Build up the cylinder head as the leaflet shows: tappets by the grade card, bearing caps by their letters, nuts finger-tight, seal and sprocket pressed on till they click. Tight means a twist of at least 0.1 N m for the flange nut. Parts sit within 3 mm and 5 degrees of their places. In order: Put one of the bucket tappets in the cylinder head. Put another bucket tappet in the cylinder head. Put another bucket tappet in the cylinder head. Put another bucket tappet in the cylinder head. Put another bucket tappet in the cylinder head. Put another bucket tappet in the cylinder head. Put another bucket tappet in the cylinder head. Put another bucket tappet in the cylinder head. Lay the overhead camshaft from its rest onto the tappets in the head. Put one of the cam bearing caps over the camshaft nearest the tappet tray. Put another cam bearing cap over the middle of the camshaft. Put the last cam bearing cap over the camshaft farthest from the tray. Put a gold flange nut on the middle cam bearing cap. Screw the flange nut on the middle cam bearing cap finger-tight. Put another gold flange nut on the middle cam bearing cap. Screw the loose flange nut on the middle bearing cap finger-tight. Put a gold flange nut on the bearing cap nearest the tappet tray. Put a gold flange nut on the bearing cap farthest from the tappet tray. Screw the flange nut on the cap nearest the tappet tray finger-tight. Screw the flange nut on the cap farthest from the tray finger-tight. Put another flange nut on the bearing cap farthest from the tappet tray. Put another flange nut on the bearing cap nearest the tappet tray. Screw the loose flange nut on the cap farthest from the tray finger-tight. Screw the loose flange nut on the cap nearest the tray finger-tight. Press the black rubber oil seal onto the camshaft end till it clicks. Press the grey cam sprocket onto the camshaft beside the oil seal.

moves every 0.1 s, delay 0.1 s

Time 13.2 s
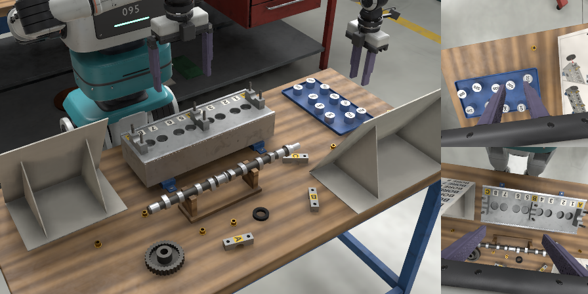C538 R477675539500600500584500554128e408616510 L606720608500600501553501415040e552650661

L486533468e506503483
L489526475e505502486
L493518483e502502490
L496511489
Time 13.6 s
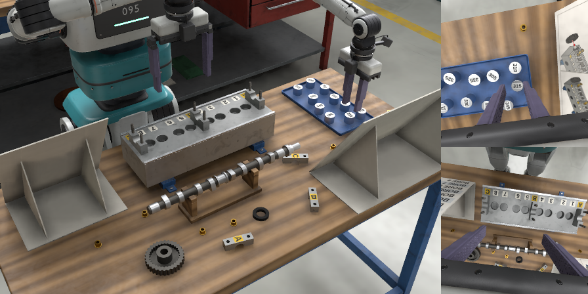C538 R477676539500600500584500554128e408616510 L600733595500600501554501416040e555651653

hold
L499501499
L500500500
hold
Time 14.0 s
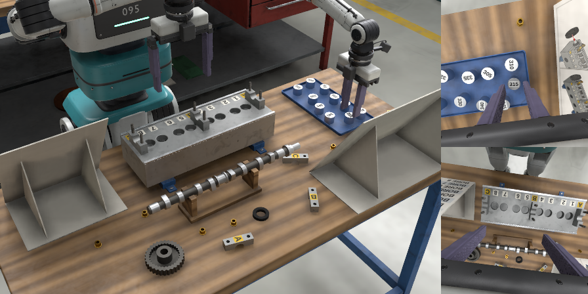C538 R477675539500600500584500554128e408616510 L599735593500600500554501416040e555652651

L501501500
L502505501
L503511503
L502513502
L501511501500500499460
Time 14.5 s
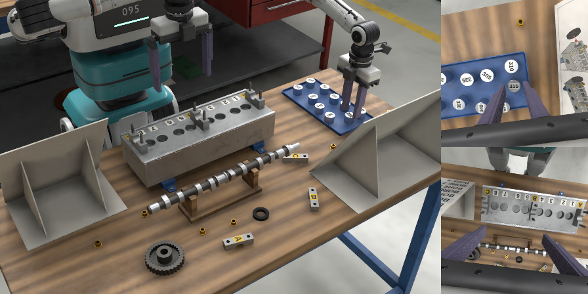C538 R477675539500600500584500554128e408616510 L600738594500600500554501416040e555653651

L500506500
hold
hold
L500499500
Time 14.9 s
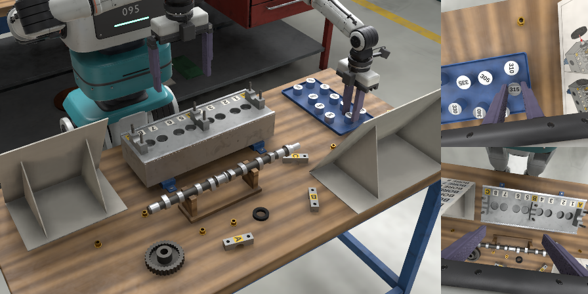C538 R477675539500600500584500554128e408616510 L601741594500600500553500416030e555654651

L500492500
L499482500
L494468499
L487456497
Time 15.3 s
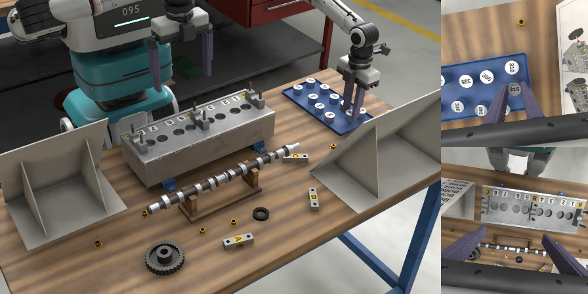C538 R477676539500600500584500554128e408616510 L600737594501600500554500416029e555653652

L474453496500500501500
L461457493
L451466491
L445474490500499501500
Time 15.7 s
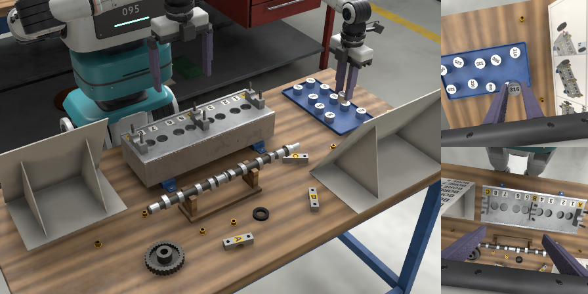C538 R477675539500600500584500554128e408616510 L590718592501600500554499416029e553649658

L442479490
L441479489e499494500
L441479489e501492495
L441479489e502490490
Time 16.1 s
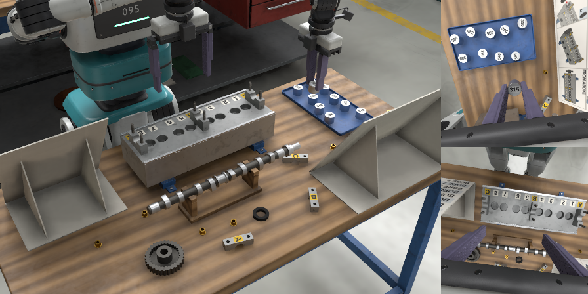C538 R477675540500600500584500554128e408616510 L566707588501600499554499416029e552648662

L440480489e504491485
L440480489e505490481
L440483489e505487474
L442489489e504486469
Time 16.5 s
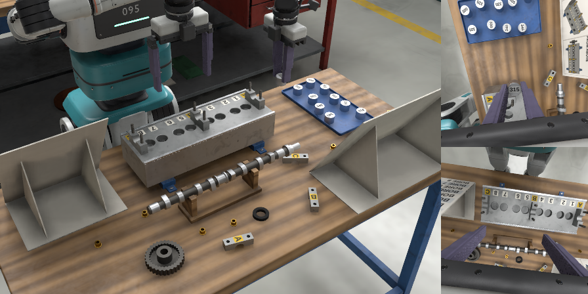C538 R477675539500600500584500554128e408616510 L540698583501600499554499416029e553644656

L452511491e504494475
L465533493e503503480
L481542496e502509488
L493539499
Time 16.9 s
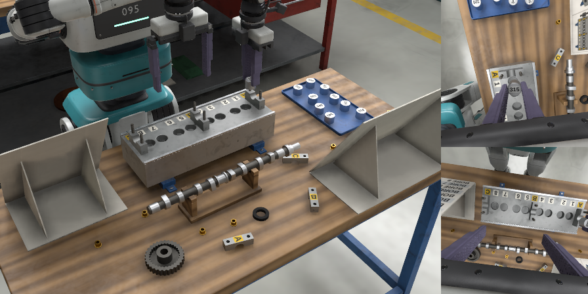C538 R476675539500600500584500554128e408616510 L520702579501600500554499416029e555641645

L498528500
L499517500
L499508500
hold
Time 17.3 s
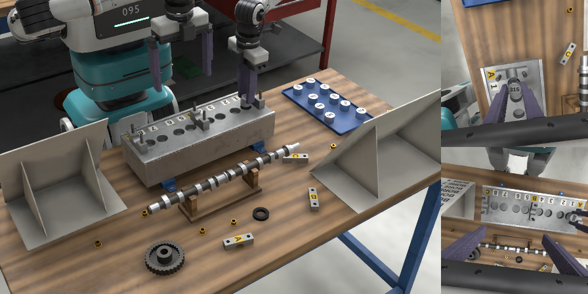C538 R477675540500600500584500554128e408616510 L518715579500600500554500416029e556645645

hold
hold
L501501501
L501503501
L501504501
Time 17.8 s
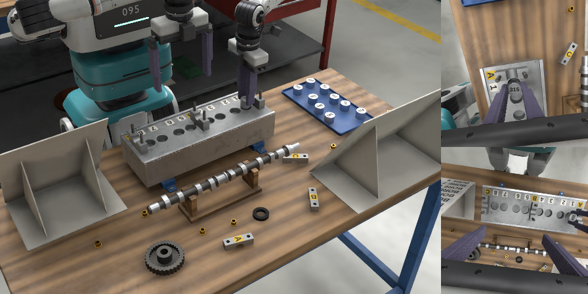C538 R477675539500600500584500554128e408616510 L519716579500600500554500416029e556645645

L500505500
L500505500
L500505500
L500505500
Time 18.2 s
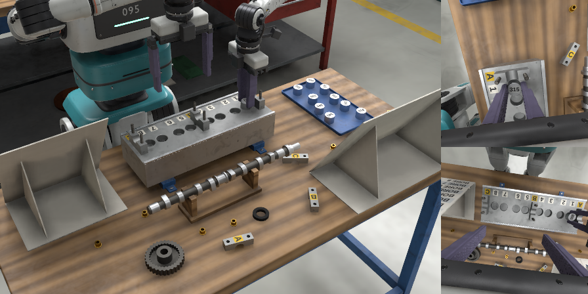C538 R477675539500600500584500554128e408616510 L519718579500600500554500416029e556646645

L500505500
L500505500
L500505500500499500510
hold
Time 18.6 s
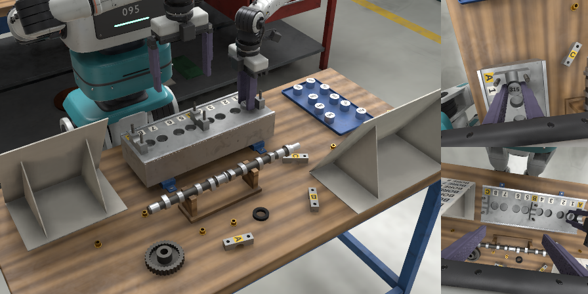C538 R477675539500600500584500554128e408616510 L519720579500600500554500416029e556647645

hold
hold
hold
hold
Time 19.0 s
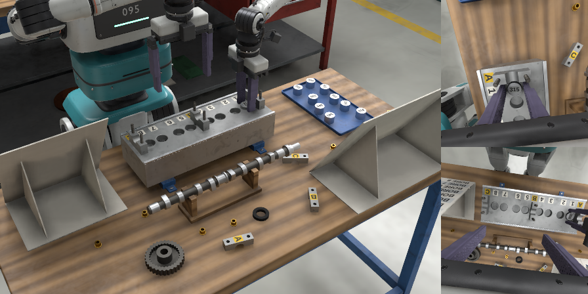C538 R477675539500600500584500554128e408616510 L519721579500600500555500416039e556647645

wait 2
L500492500
L500481500
L503466501
L509456504
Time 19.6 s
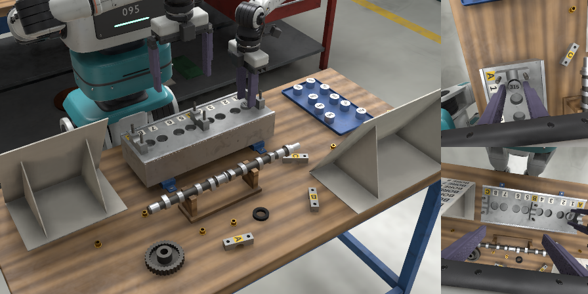C538 R477676539500600500584500554128e408616510 L519715579500600500555500416039e556646645

L525462511
L542478519
L552499524
L555515525
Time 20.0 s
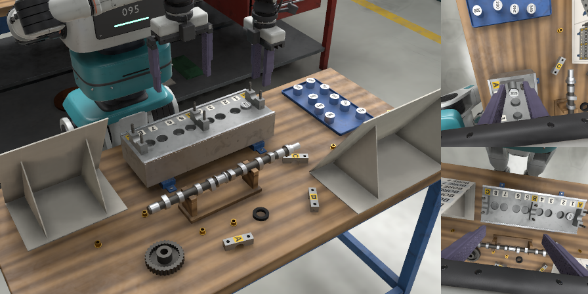C538 R477675539500600500584500554128e408616510 L532702585500600499555499416039e554645655

L555522525
L555523525
L556523525
L555524524
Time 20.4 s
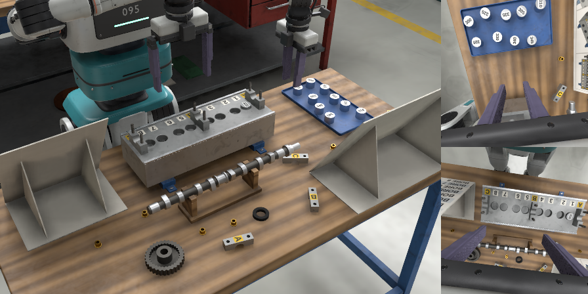C538 R477675539500600500584500554128e408616510 L556711596499600499555500416039e549650670

L551530523
L544536520
L530539513
L516538507
